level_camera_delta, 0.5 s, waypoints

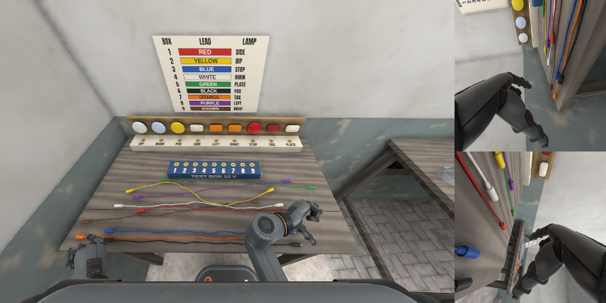R 293 535 157, 84 46 -28, 41 -22 89, 71, tips 17 -13 122, 29 105 123, 6 44 75, -13 40 67. L -422 530 54, -88 47 2, 10 23 -97, 71, tips 17 13 122, 29 -105 123, 6 -44 75, -13 -40 67. Base. Head 0 49. Camera 631, 0 75 66, 100 0 0

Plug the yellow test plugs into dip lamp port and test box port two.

R497501507500496501488t500508502i499486501m500500499r500500500 L500501510500499501488t500492502i499514501m500500500r500501500 B500500500 E501500
